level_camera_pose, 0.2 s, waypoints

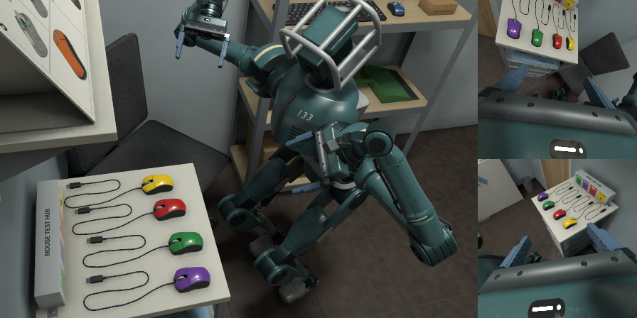R -32 739 1092, -14 57 -81, -99 -6 13, 110. L 215 778 740, -72 67 15, -12 -34 93, 110. Base. Camera 1051, 8 72 69, 99 -10 0
R492685523486557419401494513110 L554695435428567515488466593110 B500500500

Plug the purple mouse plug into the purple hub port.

R492683523 L554692435
